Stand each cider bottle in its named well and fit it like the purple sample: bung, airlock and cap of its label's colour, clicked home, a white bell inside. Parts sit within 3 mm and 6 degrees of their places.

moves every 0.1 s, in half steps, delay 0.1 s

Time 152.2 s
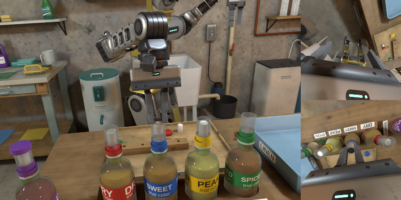C522 R505565371502598481401500488021e470531442 L605528538500600500442500418110e610485609

hold
hold
R500500500500500500516
hold
hold
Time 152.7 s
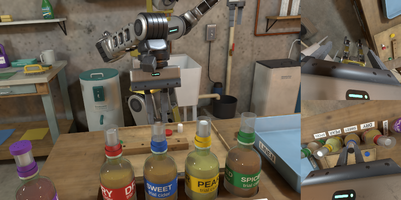C522 R505565371502598481401500488035e470531442 L605528538500600500442500418110e610485609

hold
R501492506
R504478514
R510480533
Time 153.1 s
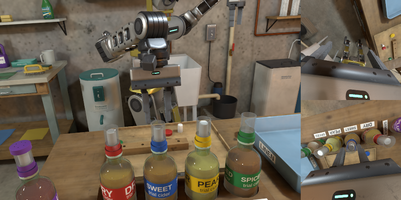C522 R505564372502598481401500488037e470531442 L605528538500600500442500418110e610485609

R518498560498502501500
R521518578496506500500
R524532590496508500500
R526542595497510499500
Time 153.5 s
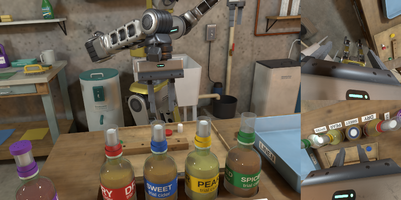C522 R509564385502598478400499491037e460531445 L605528538500600500442500418110e610485609

R529548596497512497500
R526550595495512498500
R526550594496512500500
R527552591496512500500
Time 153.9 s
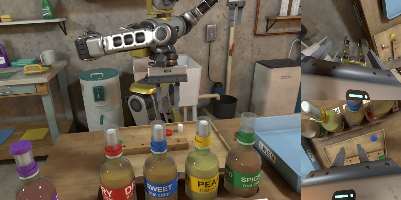C522 R514574406500596474400500499037e450531450 L605528538500600500442500418110e610485609

R527552591494512501500
R525552592494512501500
R524554590496512500500
R523556588496512500500
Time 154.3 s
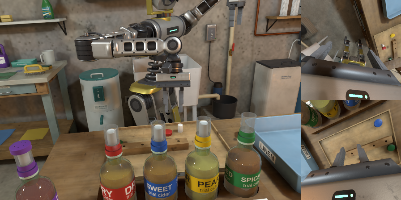C522 R520586427497595469400500509037e449531450 L605528538500600500442500418110e610485609

R525554587494512501500e544522476
R525554587494512501500
R525554587494512501500
R521560589496512502500
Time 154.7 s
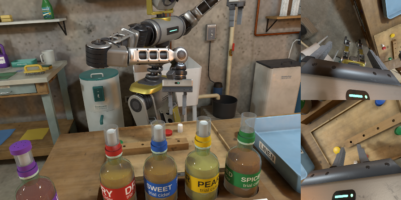C522 R525598446494593464402500517037e458536446 L605528538500600500442500418110e610485609

R522558584496510502500
R520554572498508501500
R517548558
R511538539500502500500
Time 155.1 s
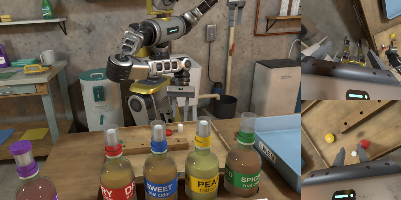C522 R529611463491592463403500524037e474548443 L605528538500600500442500418110e610485609

R506528519
R502520505
R500510500
hold
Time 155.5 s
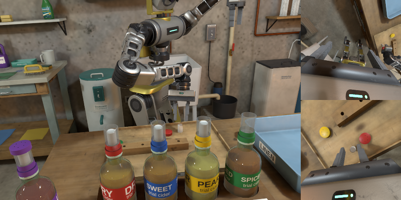C522 R530616467490592462403500524037e480554444 L605528538500600500442500418110e610485609

hold
R497514503
R496528506
R497528503
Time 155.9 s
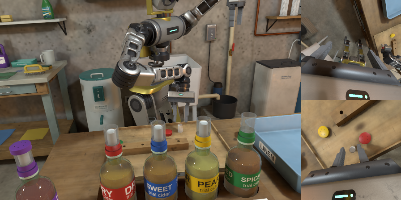C522 R530619468490592463403500524037e479555444 L605528538500600500442500418110e610485609

R498520501
R500510500
R500504500
R500502500
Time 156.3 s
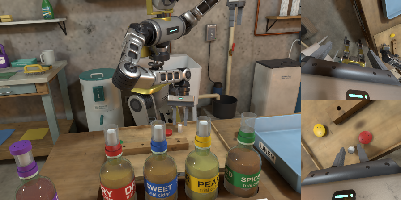C522 R530622468490592462403500524037e480557445 L605528538500600500442500418110e610485609

hold
R500500500500500500479
hold
hold
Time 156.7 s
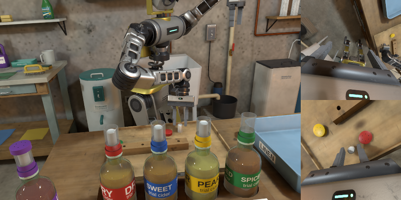C522 R530622468490592462403500524023e480557445 L605528538500600500442500418110e610485609

hold
hold
R500500500500500500493
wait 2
R501478497
R502456490500498500500
R511438469500496500500
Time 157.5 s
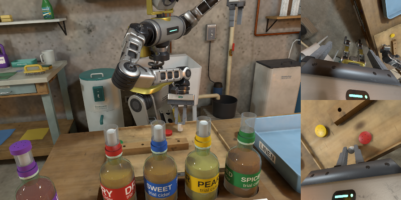C522 R530619468491592463403500524021e479556445 L605528538500600500442500418110e610485609

R517428449500494500500e484448488
R522426436500488500500
R525428428500482500500
R525432422498480501500
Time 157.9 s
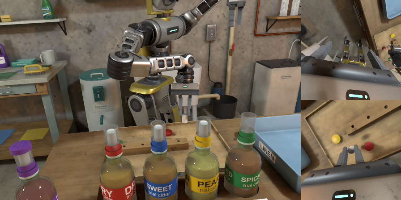C522 R534604456493592462401500517021e475546442 L605528538500600500442500418110e610485609

R526434419498478501500
R528436420500476500500
R528436418499476498500
R529438417499476498500
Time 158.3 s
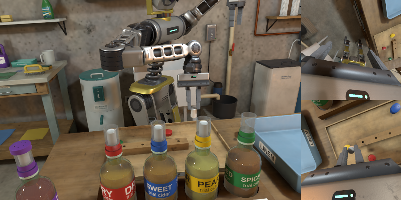C522 R540589438500592462400500500021e470539442 L605528538500600500442500418110e610485609

R529438415500476500500
R529440415498476501500
R529442415498476501500
R529442415497476499500
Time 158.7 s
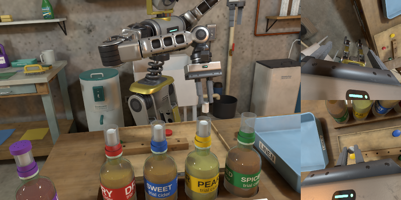C522 R547575419507592462402500482021e471535442 L605528538500600500442500418110e610485609

R531442417499476498500
R530444415500478500500
R530446413498478501500
R530448413497478499500
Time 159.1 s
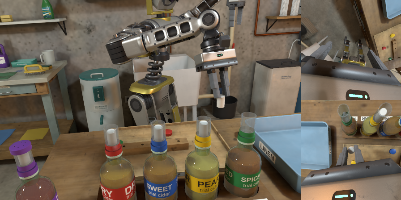C522 R553563401513593465406500465021e478533440 L605528538500600500442500418110e610485609

R530452413497480499500
R528460418498486501500
R525470428498492501500
R518490446
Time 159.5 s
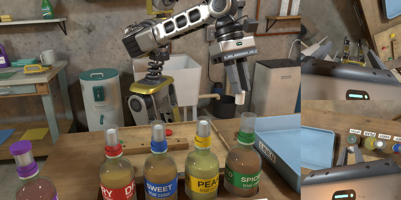C522 R560553382518592467412501453021e492528440 L605528538500600500442500418110e610485609

R511506465
R505514482
R503514492
R502512499
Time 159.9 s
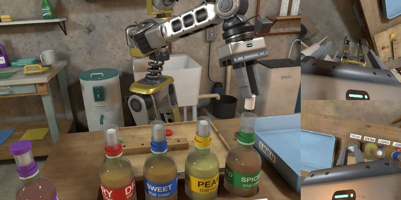C522 R562554376519592466412500453021e501525442 L605528538500600500442500418110e610485609

hold
hold
hold
R500512500
R500524500
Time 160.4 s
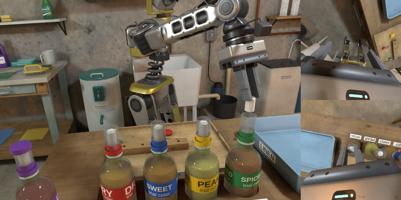C522 R562555376519592466412500453021e501526441 L605528538500600500442500418110e610485609

R502534499
R500538500
R500530500
R500518500
